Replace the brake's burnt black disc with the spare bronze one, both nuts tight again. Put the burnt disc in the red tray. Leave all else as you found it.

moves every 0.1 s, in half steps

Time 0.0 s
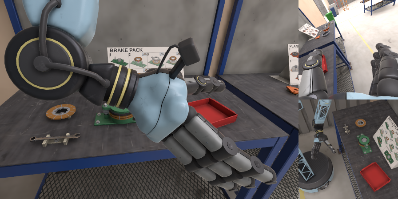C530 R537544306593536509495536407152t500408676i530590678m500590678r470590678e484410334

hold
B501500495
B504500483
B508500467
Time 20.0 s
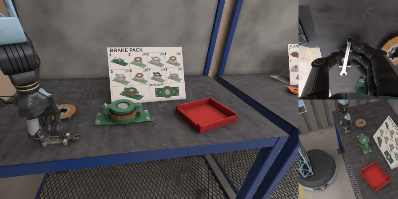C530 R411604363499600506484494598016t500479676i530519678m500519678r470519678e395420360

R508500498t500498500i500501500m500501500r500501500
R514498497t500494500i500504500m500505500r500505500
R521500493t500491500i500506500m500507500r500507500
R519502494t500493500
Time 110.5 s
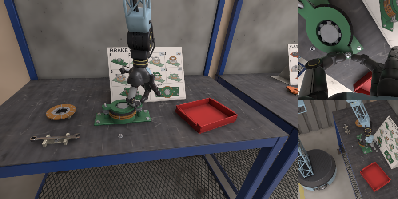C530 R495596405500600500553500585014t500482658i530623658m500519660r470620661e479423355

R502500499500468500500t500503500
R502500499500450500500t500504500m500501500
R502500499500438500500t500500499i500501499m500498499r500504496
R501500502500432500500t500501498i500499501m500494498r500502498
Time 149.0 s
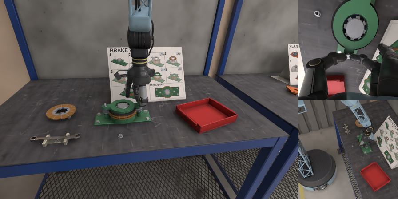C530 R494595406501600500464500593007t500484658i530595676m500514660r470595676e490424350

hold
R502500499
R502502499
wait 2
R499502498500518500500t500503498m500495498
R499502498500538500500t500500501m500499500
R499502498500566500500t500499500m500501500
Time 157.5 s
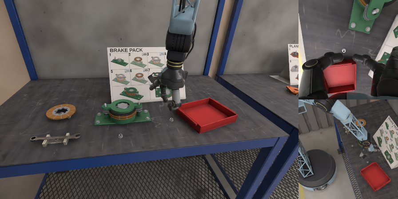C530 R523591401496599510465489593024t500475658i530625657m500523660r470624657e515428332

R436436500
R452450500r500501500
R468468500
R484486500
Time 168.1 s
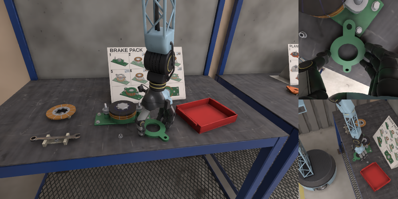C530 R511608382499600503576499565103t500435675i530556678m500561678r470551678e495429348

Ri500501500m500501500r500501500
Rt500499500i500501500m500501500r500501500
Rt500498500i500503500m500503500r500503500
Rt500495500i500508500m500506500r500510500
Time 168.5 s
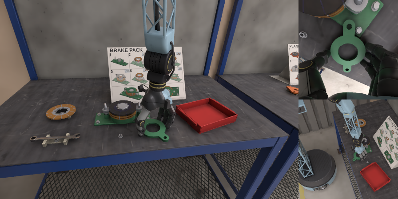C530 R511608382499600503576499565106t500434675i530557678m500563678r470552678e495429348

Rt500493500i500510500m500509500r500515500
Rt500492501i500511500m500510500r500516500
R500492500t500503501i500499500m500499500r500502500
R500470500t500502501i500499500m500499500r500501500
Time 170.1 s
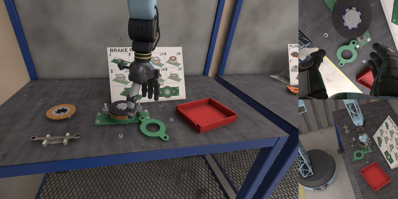C530 R496585391500600502540499592138t500418676i530579678m500579678r470579678e484409347

R453502526498460501500
R453500526500460500500
R453500526499460498500
R453500526499460498500
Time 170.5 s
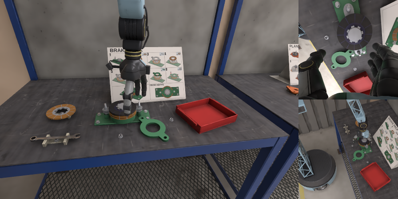C530 R488585395499600501516499599138t500418676i530579678m500579678r470579678e480410350

R453500526499460498500
R456500524500462500500
R462506522500468500500
R474518515500478500500
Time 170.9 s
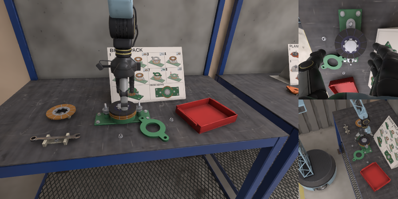C530 R478586401500600500486500599138t500418676i530579678m500579678r470579678e476412352

R486524508
R497516502500496500500
hold
hold
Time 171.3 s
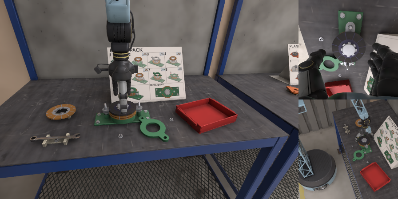C530 R476589402500600500481500598138t500418676i530579678m500579678r470579678e475415354

hold
hold
R501518502503502501500
R501536502
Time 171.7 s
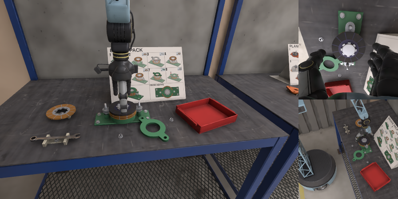C530 R476590402500600500481500598138t500418676i530579678m500579678r470579678e475415354

R500542500503502501500
R501532502t500502500i500498500m500498500r500499500
R500518500t500505500i500495500m500495500r500496500
Rt500508500i500492500m500492500r500493500
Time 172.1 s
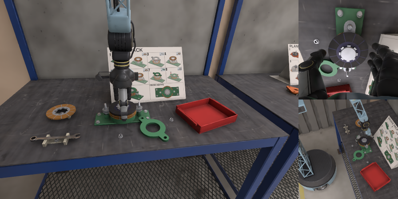C530 R476597402500600501482499598133t500420676i530577678m500577678r470578679e476421356

R500500500t500510500i500490500m500490500r500490500
Rt500509500i500489500m500489500r500490500
Rt500507500i500489500m500489500r500489500
Rt500494500i500489500m500501500r500489500
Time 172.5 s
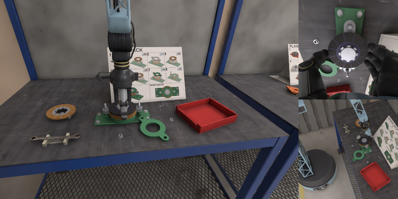C530 R476597403500600502482498598118t500428676i530565678m500569678r470566678e475421356

Rt500500501i500498501m500497501r500500499
Rt500513502i500495501m500492501r500498500
Rt500526502i500488501m500485501r500493501
Rt500527501i500485500m500483501r500490501
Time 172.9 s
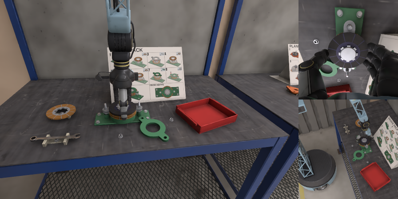C530 R476597402500600502482498598116t500429677i530564678m500569678r470561678e475421356

Rt500529499i500480499m500478500r500487500
hold
hold
R499490498
R501478497
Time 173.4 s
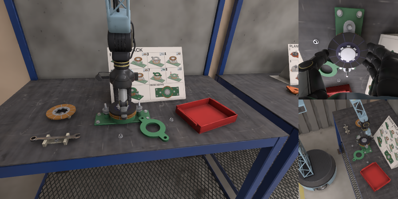C530 R476597403500600502482498598115t500429676i530563678m500568678r470559678e475421356

R501468497
R502462499
R509452500500502500500
R523446503500508500500
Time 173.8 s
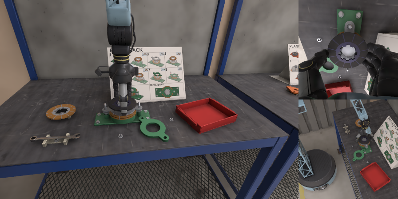C530 R477590402500600502482498598115t500429676i530562678m500567678r470559678e476415354

R557456507500518500500
R589480507500526500500
R609494510500532500500
R612498511501534502500
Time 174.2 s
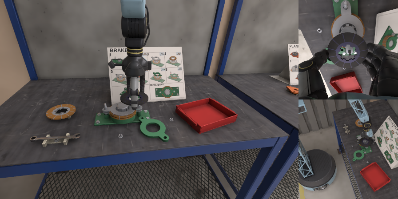C530 R492585404501600502499498600115t500429676i530562678m500567678r470559678e484413349

R610496512501534502500
R611498509500534500500e560530476
R612498511500532500500
R612498511502532499500
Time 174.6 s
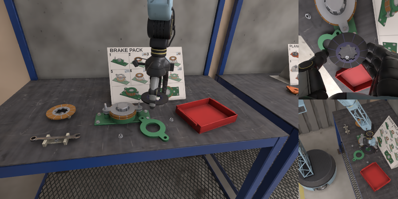C530 R515585406500600501522499597115t500429676i530562678m500567678r470559678e496419344

R611496509502534499500
R609496510502534499500
R610498512500534500500
R609498510500532500500
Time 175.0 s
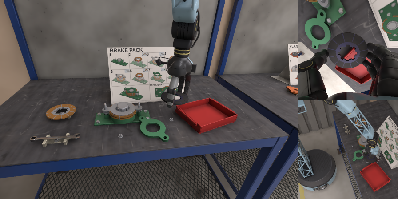C530 R537585408500600502545499589115t500429676i530562678m500567678r470559678e504426341

R611498509502532499500
R611496509501532497500
R611498509501534497500
R605500512502532499500
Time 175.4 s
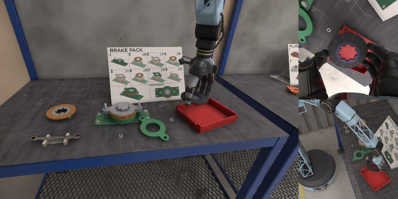C530 R560585410501600501564499577115t500429676i530562678m500567678r470559678e510438339

R583512509502526499500
R559526503502518499500
R529538502502510499500
R513538502
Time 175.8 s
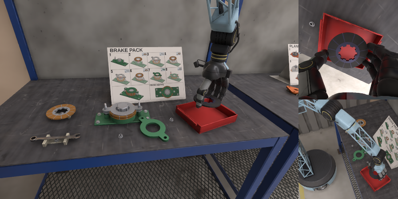C530 R573590411501600501575499566115t500429676i530562678m500567678r470559678e514452337

R501524502
hold
R498496501
hold
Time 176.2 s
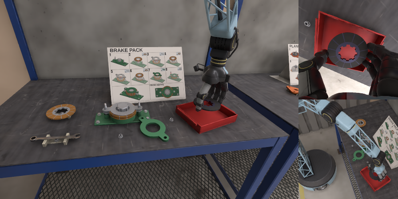C530 R573593411501600502575498566115t500429676i530562678m500567678r470559678e514456338

hold
R495514491497500499500
R490530483
R488546484
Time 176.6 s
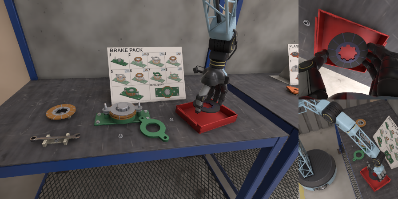C530 R572596410501600501575499566115t500429676i530562678m500567678r470559678e513457338

R496548493
R498540497
R500528500
R500516500
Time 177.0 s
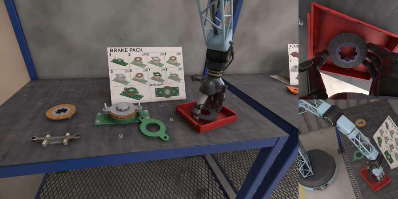C530 R572605409501600500575499566115t500429676i530562678m500567678r470559678e513465338

R499516498t500523501i500487501m500485501r500493500
Rt500508501i500496500m500495500r500498500
R500502500t500499500i500501500m500501500r500501500
hold
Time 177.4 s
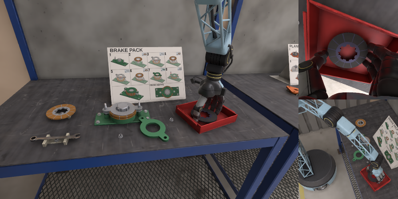C530 R572607409502600501575498566118t500427676i530563678m500568678r470560678e513467338

Rm500501500r500501500
Rt500499500i500502500m500502500r500503500
Rt500498500i500506500m500505500r500509500
Rt500495500i500510500m500507500r500512500
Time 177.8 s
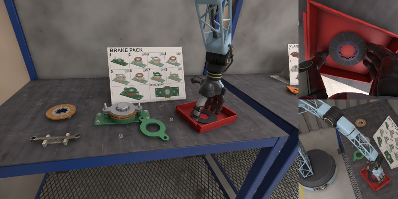C530 R572607409501600501575499566121t500426676i530566678m500570678r470564678e513467338

R499500498t500495500i500510500m500508500r500512500
Rm500504500
Rt500499500m500501500
Rm500499500
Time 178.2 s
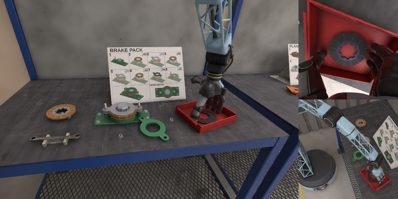C530 R572607409501600501575499566131t500422676i530575678m500577678r470575679e513467338

R500490500
R500468500m500499500
R500444500t500497500i500503500m500502500r500503499e510444497
R498428501t500496500i500504500m500504500r500504499
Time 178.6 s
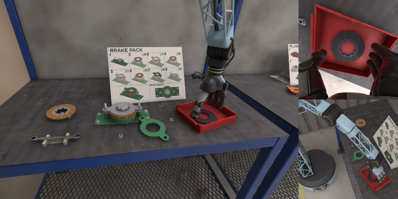C530 R572600409502600501575498566133t500421676i530577678m500577678r470577678e514461338

R496422500i500504500m500503500r500504500
R489420501500498500500
R469432499498494501500
R436454497498490501500
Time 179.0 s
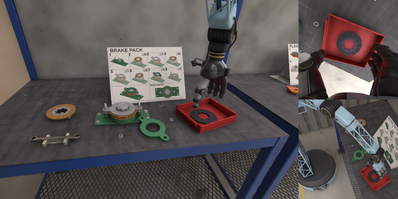C530 R568585409502600501573498568138t500418676i530580678m500579678r470580678e513444337

R407478497498484501500
R389492498498480501500
R383498497498480501500
R382500495498480501500
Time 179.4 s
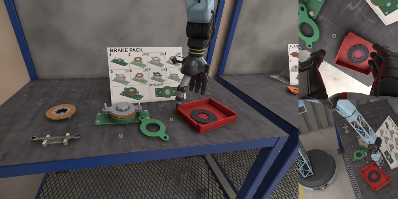C530 R549584408502600501565498576138t500418676i530580678m500579678r470580678e506430341

R383500497498480501500
R383500497499480503500e460462518
R383500497499480503500e459464516
R385498496498478501500e453466519
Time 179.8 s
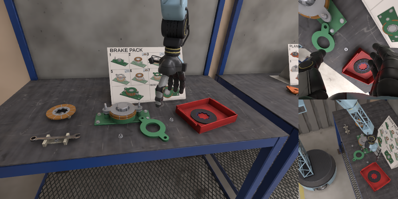C530 R523584408501600501552498586138t500418676i530580678m500579678r470580678e496421345

R382500495498478501500
R382498498498480501500
R382500495498480501500
R385498496498480501500
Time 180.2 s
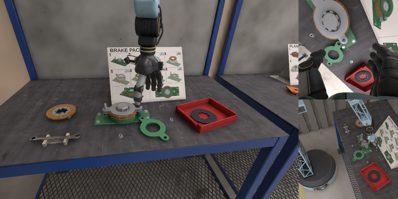C530 R499584407501600501538499592138t500418676i530580678m500579678r470580678e484415350

R385500496498480501500
R383500497500480500500
R383500497500480500500
R383498497500480500500
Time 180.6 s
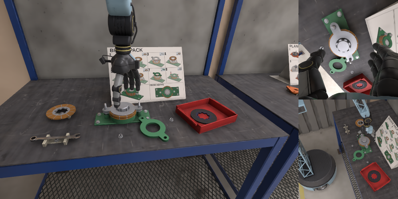C530 R475584406501600501525499597138t500418676i530580678m500579678r470580678e470411355

R382500495498478501500
R382500495498478501500
R383500497498480501500
R383500497501480502500
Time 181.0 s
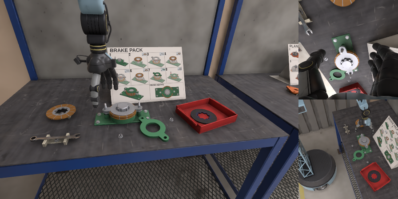C530 R452584406501600500510500599138t500418676i530580678m500579678r470580678e454409358

R383500497501480502500e432496510
R384500494498480501500
R383498497498480501500
R383500497500480500500
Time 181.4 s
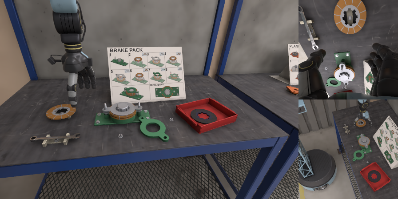C530 R428584405500600500496500600138t500418676i530580678m500579678r470580678e440408360

R386502497500480500500
R392506496500480500500
R408516496500484500500
R436530497500488500500
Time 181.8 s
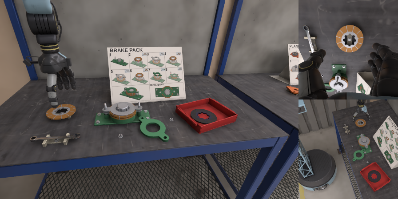C530 R408586405501600500484500599138t500418676i530580678m500579678r470580678e424410361

R462544498
R486550499
R496544500501498502500
hold
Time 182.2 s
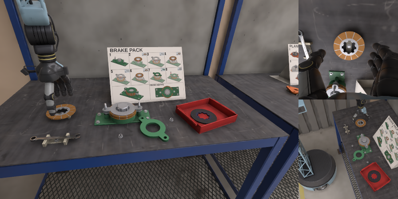C530 R404595404500600500481500598138t500418676i530580678m500579678r470580678e419418364

R500506500
hold
hold
hold
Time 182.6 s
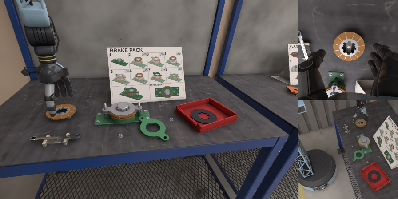C530 R404595405500600500481500598138t500418676i530580678m500579678r470580678e419419364

R501516502
R501534502
R501546502502502499500
R502542503503502501500
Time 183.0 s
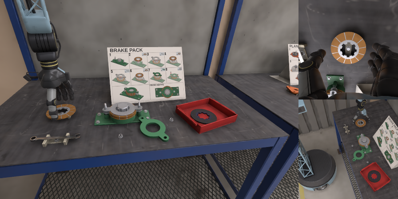C530 R405601405500600500482500598138t500418676i530580678m500579678r470580678e419424366

R501536502
R503528501t500503500i500498500m500498500r500499500
R500516500t500507500i500495500m500494500r500495500
Rt500510500i500492500m500491500r500492500
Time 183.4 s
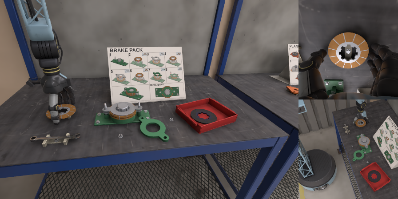C530 R405607405500600501482499598129t500423676i530576678m500575678r470577678e418429367

Rt500510500i500490500m500490500r500490500
R502500499t500507500i500489500m500489500r500490500
Rt500501500i500489500m500496500r500489500
Rt500493500i500489500m500500501r500489500
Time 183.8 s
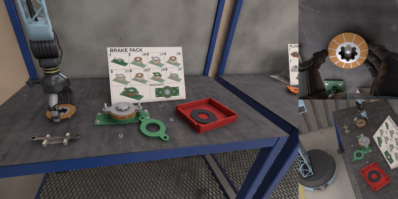C530 R405607405500600501482499598119t500427676i530564678m500569678r470564678e418429367

Rt500501501i500499500m500496501r500499500
Rt500514502i500494501m500490501r500498501
Rt500527502i500490501m500485501r500493501
Rt500528501i500487501m500484501r500490501
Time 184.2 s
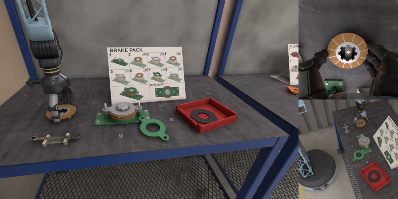C530 R405607405500600501482499598116t500428677i530562678m500567678r470560679e418429367

Rt500530500i500482500m500479500r500487500
Rt500531499m500478500r500488499
hold
R500494500
R500484500
R500466500
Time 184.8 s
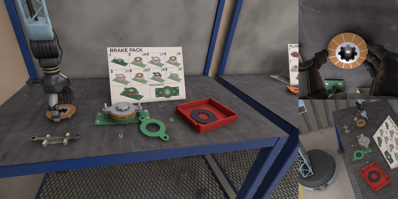C530 R405606405500600501482499598115t500428676i530562678m500567678r470559678e418428367

R500444500
R500428500
R502416499
R518424499
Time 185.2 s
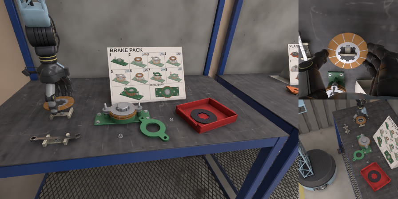C530 R405593405500600502482498598115t500428676i530562678m500567678r470559678e420417364

R545444498e547452485
R576470496e567474492
R598486498e580488496
R606494498e585496496
